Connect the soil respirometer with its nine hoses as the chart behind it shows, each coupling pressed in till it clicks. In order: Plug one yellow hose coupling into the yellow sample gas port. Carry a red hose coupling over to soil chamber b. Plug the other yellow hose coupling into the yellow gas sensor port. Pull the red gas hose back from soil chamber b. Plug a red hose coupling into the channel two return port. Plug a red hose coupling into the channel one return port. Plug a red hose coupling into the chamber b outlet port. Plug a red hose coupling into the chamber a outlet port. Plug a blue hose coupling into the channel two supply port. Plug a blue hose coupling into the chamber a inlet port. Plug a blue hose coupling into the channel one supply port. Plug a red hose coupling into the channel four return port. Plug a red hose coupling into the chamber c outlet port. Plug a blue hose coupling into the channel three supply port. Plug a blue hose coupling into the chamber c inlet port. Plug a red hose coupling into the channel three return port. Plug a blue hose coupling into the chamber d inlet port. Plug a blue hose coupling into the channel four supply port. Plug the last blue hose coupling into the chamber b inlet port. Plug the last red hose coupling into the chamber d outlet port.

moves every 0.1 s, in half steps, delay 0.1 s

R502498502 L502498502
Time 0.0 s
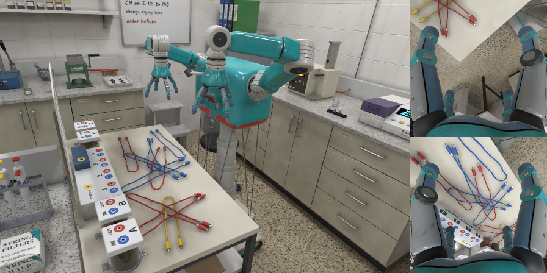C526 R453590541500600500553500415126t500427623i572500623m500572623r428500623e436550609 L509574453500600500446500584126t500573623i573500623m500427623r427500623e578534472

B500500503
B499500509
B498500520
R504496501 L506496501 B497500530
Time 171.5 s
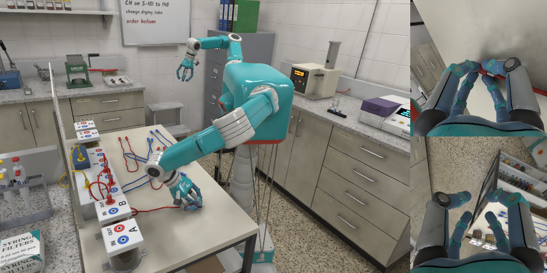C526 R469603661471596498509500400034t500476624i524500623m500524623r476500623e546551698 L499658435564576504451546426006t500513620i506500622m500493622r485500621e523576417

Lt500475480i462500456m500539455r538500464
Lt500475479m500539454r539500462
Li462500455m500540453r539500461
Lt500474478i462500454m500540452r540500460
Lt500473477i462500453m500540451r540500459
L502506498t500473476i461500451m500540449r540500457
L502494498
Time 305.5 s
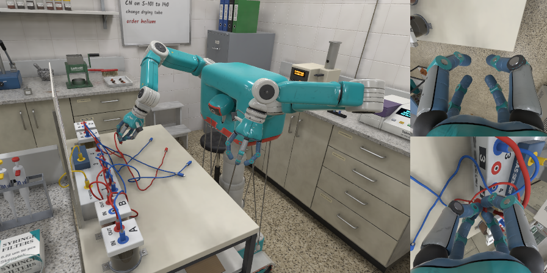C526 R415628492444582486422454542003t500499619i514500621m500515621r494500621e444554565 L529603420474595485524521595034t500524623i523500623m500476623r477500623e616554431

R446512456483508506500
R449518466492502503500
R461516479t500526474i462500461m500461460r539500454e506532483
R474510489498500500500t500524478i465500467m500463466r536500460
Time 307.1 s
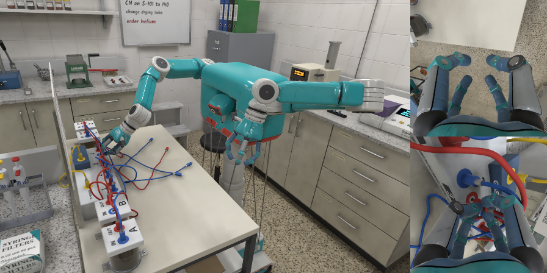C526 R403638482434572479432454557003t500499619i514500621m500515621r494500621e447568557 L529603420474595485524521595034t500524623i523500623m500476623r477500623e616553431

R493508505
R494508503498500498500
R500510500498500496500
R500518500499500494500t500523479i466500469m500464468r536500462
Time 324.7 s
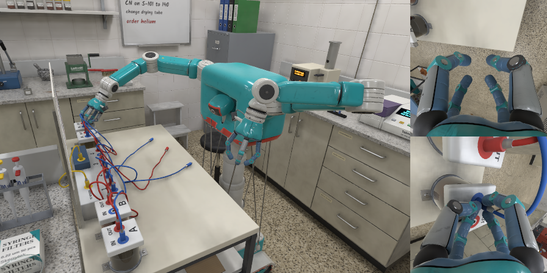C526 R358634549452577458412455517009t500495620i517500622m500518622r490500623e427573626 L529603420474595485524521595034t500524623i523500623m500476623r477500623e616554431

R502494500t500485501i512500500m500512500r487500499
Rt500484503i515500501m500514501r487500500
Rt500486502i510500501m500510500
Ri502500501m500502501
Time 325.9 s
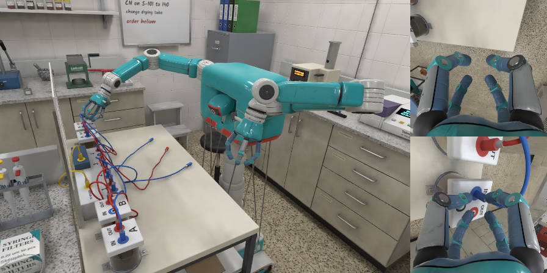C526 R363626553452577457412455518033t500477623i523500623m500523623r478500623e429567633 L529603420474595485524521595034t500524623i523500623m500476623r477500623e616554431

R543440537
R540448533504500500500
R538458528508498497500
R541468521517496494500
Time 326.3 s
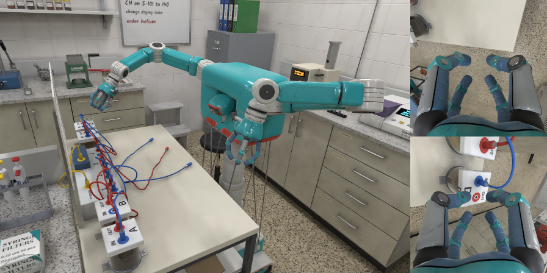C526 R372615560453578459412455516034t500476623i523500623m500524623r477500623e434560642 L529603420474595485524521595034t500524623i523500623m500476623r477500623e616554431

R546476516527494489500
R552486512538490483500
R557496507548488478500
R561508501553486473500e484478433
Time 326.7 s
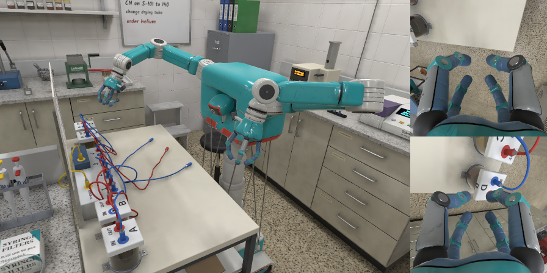C526 R383612563465591479407464500034t500476623i523500623m500524623r477500623e434555638 L529603421474595485524521595034t500524623i523500623m500476623r477500623e616554431

R564516494553484471500e483482424
R567524492551484470500e484490419
R571532491551486470500
R569536491550486468500
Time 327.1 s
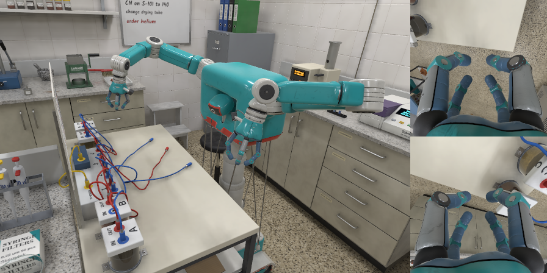C526 R398618562488598513403491480034t500476623i523500623m500524623r477500623e430553621 L529603420474595485524521595034t500524623i523500623m500476623r477500623e616553431

R567538490548484466500
R565544490546484464500
R563550490544486464500
R562554492538488467500
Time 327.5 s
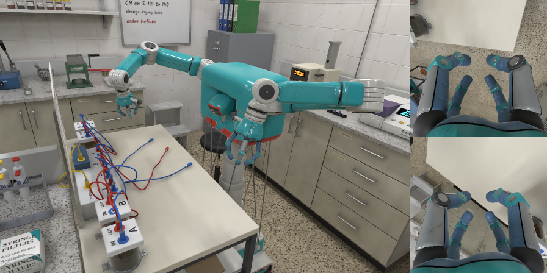C526 R412628560510589545408525471034t500476623i523500623m500524623r477500623e428560602 L529603420474595485524521595034t500524623i523500623m500476623r477500623e616553431

R560554493533492472500
R556556495524494479500
R550556496513496488500
R536542498e502524484
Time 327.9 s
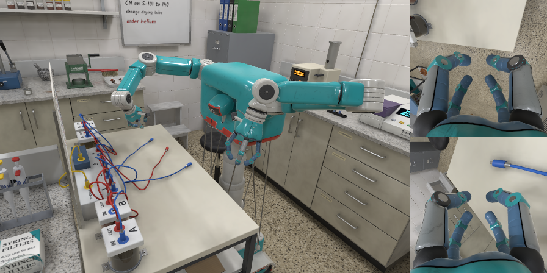C526 R424640559521577561415545473034t500476623i523500623m500524623r477500623e428571591 L529603420474595485524521595034t500524623i523500623m500476623r477500623e616553431

R524526499e501512490
R512512499500500500500e501504496
hold
hold
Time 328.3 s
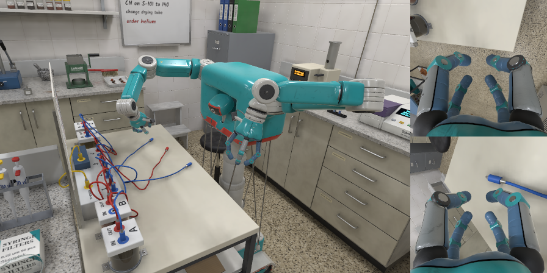C526 R427644558521576561415546473034t500476623i523500623m500524623r477500623e428572589 L529603420474595485524521595034t500524623i523500623m500476623r477500623e616553431

hold
R506504503498502500500
R511514507
R517528508500504500500
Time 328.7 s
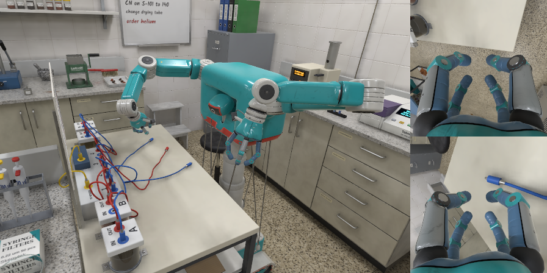C526 R428645559522577560415545473034t500476623i523500623m500524623r477500623e428573590 L529603420474595485524521595034t500524623i523500623m500476623r477500623e616553431

R521536509500506500500
R521540509500506500500
R517538510500506500500
R513534508
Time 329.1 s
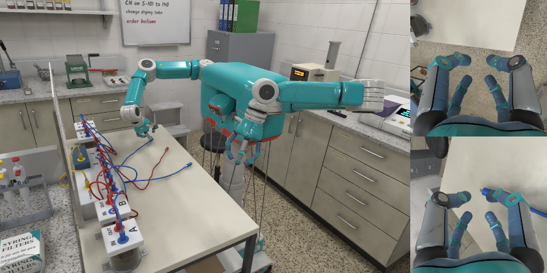C526 R432654560525576560414546477034t500476623i523500623m500524623r477500623e428578591 L529603420474595485524521595034t500524623i523500623m500476623r477500623e616553431

R509530507
R504524503498500500500
R502516502
R500510502
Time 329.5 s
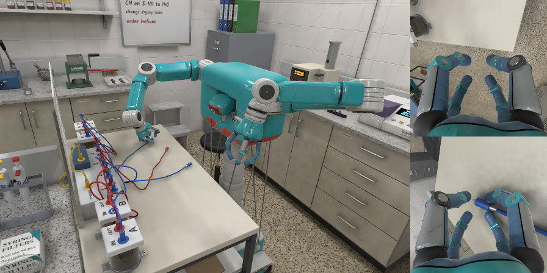C526 R433659561525577559414545477032t500476623i521500622m500521622r477500623e428581591 L529603420474595485524521595034t500524623i523500623m500476623r477500623e616553431

Rt500505500i497500501m500497501r505500500
R500508504
Rt500505500
Rt500505500i503500501m500503501r505500500
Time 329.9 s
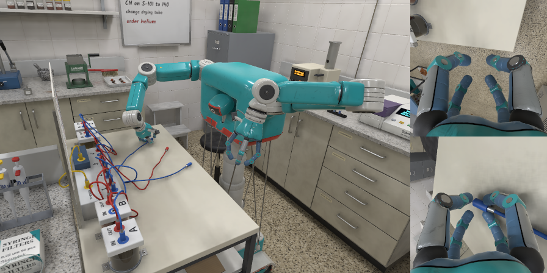C526 R433659561525577559414545477023t500481623i517500622m500517622r481500623e428581591 L529603420474595485524521595034t500524623i523500623m500476623r477500623e616553431

Rt500505500i504500501r505500500
Rt500505500r505500500
Rt500505500r505500500
Rt500505500r505500500
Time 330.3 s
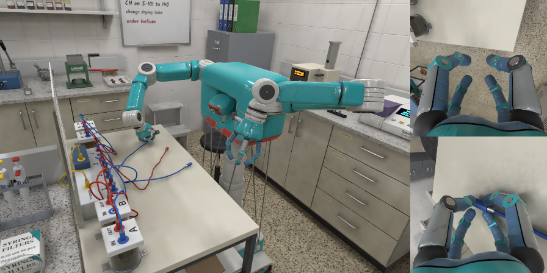C526 R433659561525577559414545477017t500487623i517500621m500517621r486500623e428581591 L529603420474595485524521595034t500524623i523500623m500476623r477500623e616553431

Rt500505500r505500500
Rt500505500r506500500
Rt500505500r506500500
Rt500500499r506500500
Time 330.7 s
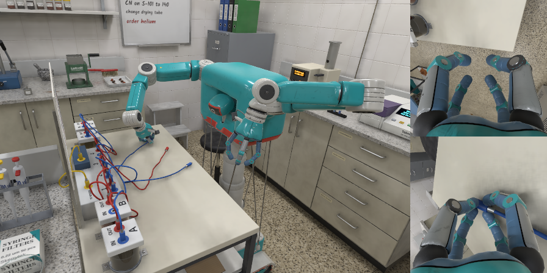C526 R433659561525577559414545477013t500491624i517500621m500517621r490500624e428581591 L529603420474595485524521595034t500524623i523500623m500476623r477500623e616553431

Rt500509495i492500497m500492497r512500493
Rt500508495m500492497
Rt500506497i494500498m500494498r509500494
Rt500504498r509500494
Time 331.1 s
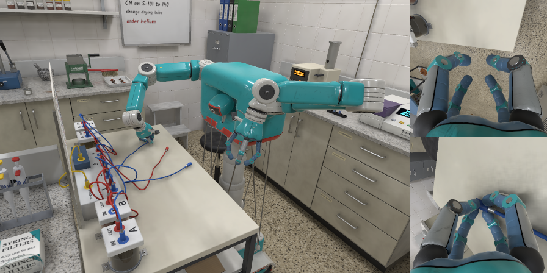C526 R433659561525577559414545477010t500493623i517500621m500516621r491500623e428582591 L529603420474595485524521595034t500524623i523500623m500476623r477500623e616553431

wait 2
R502496502
R502488502
R502480502
R502476502t500506497i493500497m500493497r509500495
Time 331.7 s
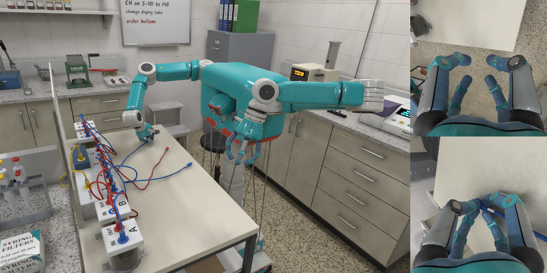C526 R433658561525577559414545477010t500494622i517500622m500517622r493500622e428580592 L529603420474595485524521595034t500524623i523500623m500476623r477500623e616553431

R502472502500502502500t500507496i492500496m500492496r510500494
R502470500499502506500i491500496m500491496r511500494
R508458497494506515500t500508495i490500495m500490495r512500493e499456510
R517444492491510523500i489500495m500489495r513500492
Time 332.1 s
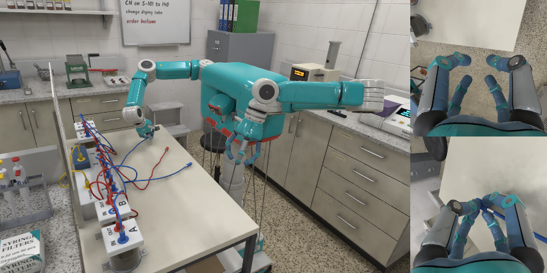C526 R434653561523578558412542478008t500494622i516500621m500516621r493500622e427575594 L529603420474595485524521595034t500524623i523500623m500476623r477500623e616553431

R529432486488514532500t500509494i488500494m500487494r514500491
R540430479484518536500t500510494i487500493m500486493r516500490
R551424470483520538500t500511493i486501492m500485492r517500489
R560422466481522539500i484500492m500484492
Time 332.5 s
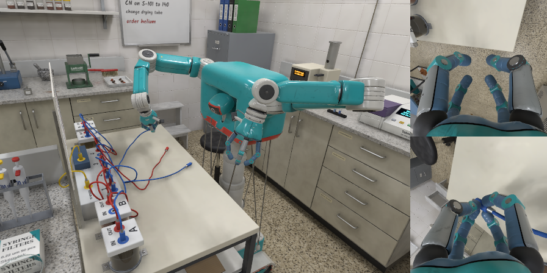C526 R440639557509587548403518485007t500495622i516500621m500516621r494500622e428560596 L529603420474595485524521595034t500524623i523500623m500476623r477500623e616552431

R562426464480522537500t500512492i483500491m500483491r519500487
R556436467478522537500t500513492i482500490m500482490r520500486
R544446466476522535500t500513491i481500489m500481489r521500485e532440478
R532454466476522535500t500514490i480500488m500480488r522500484
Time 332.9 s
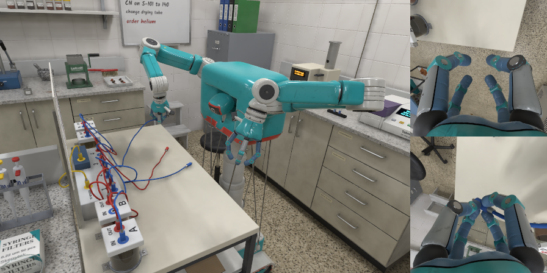C526 R451625549489593534401488500006t500495621i515500621m500515621r494500622e434546592 L529603420474595485524521595034t500524623i523500623m500476623r477500623e616553431

R518460464474522533500t500515490i479500487m500480487r523500483
R505466461472522532500t500515489m500479486r524500482
R489474459471522530500t500516489i478500486m500478486r525500481
R474482455469522530500t500516488i477500485m500477485r525500480
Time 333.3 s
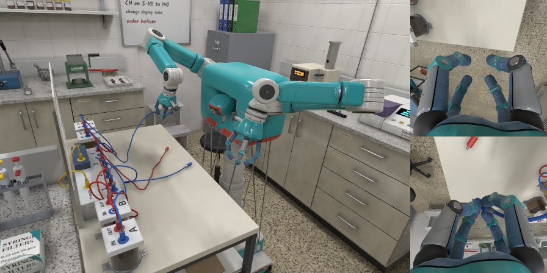C526 R453617540470593520408466521005t500496621i515500621m500515621r494500621e439538588 L529603420474595485524521595034t500524623i523500623m500476623r477500623e616553431

R460490453467522530500t500517488i476500484m500476484r526500479
R447496448467520530500t500517487i475500483m500475483r527500478
R430498438467520528500t500518487i474500482m500474482r528500477
R416500426467518524500t500518486i473500481m500473481r529500475e501516476
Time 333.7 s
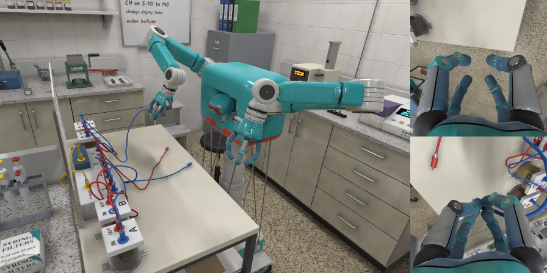C526 R443615529451587505423454544005t500497621i514500621m500515621r494500621e441538584 L529603420474595485524521595034t500524623i523500623m500476623r477500623e616553431

R405502419472514520500t500519485i473500480m500472480r530500474e501524472
R405502419478510517500i472500479m500471479r531500473e498532468
R417500428485506510500t500520484i471500478m500470478r531500472e498534468
R430498442493502505500t500520483i470500476m500470476r532500470e501530472
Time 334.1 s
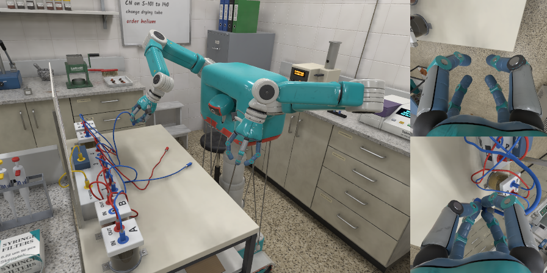C526 R422616512440580495434454560004t500497620i514500621m500515621r494500621e441544578 L529603420474595485524521595034t500524623i523500623m500476623r477500623e616553431

R451498460t500521482m500469475r533500469e501524478
R473500475i469500475m500468474r534500468
R489498489t500522481i468500473m500467473r534500466
Rt500521482i469500475m500468474r533500468
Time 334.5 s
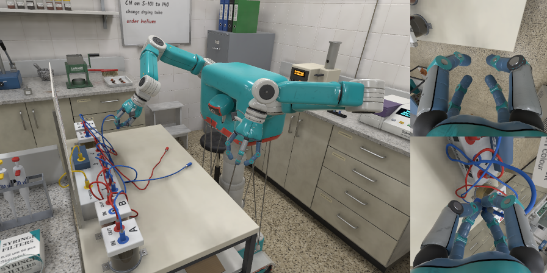C526 R413616504439579494435454561004t500498620i514500621m500515621r494500621e441548574 L529603420474595485524521595034t500524623i523500623m500476623r477500623e616553431

hold
hold
R501502496500494500500
R501508490500488498500
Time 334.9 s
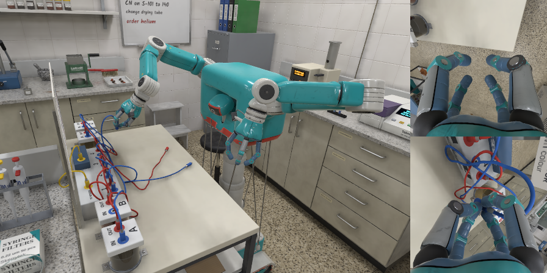C526 R413616504439579493434454560004t500498620i514500621m500515621r494500621e441548574 L529603420474595485524521595034t500524623i523500623m500476623r477500623e616553431

R499514488500476496500
R497516488497464494500
R495516491497454494500i469501475
R495514491496448497500i469501475e475512541
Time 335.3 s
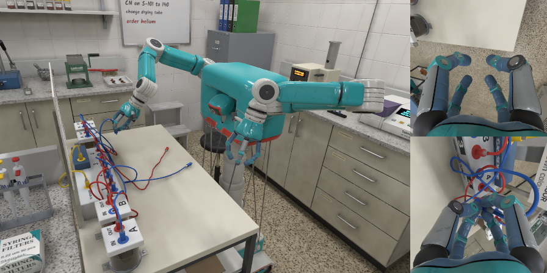C526 R412620501445581478420457542004t500498620i514500621m500515621r494500621e437551579 L529603420474595485524521595034t500524623i523500623m500476623r477500623e616553431

R493514489494444501500i469501475e477512541
R491516491492444503500i469501475e475518545
R489516493491448507500i469501475e477522543
R485514494489452509500i469501475e481522539
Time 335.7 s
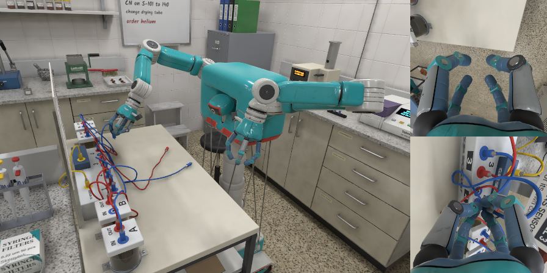C526 R410624498457578454411456510003t500498620i514500621m500515621r494500621e432554589 L529603420474595485524521595034t500524623i523500623m500476623r477500623e616553431

R485512494489460509500i469501475
R483510494491472507500i469501475
R477512497495484505500i469501475
R473512495i469501475
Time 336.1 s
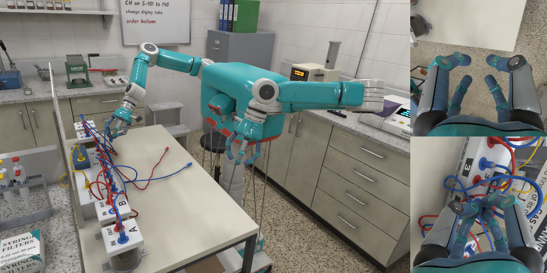C526 R406627496465572441413451492003t500498620i514500621m500515621r494500621e430558593 L529603420474595485524521595034t500524623i523500623m500476623r477500623e616553431

R465516494i469501475
R459516493i469501475
R461514495500500500500i469501475
R469508498i469501475
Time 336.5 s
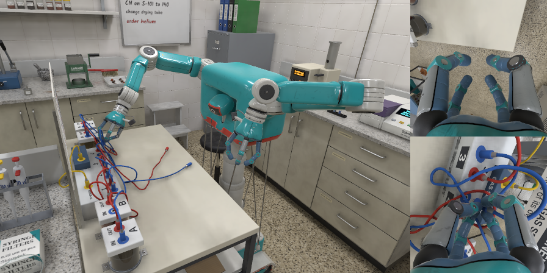C526 R398631495465573441413451492003t500498620i514500621m500515621r494500621e429562591 L529603420474595485524521595034t500524623i523500623m500476623r477500623e616553431

R484502498i469501475
Ri469501475
Ri469501475
Ri469501475
R500496500i469501475
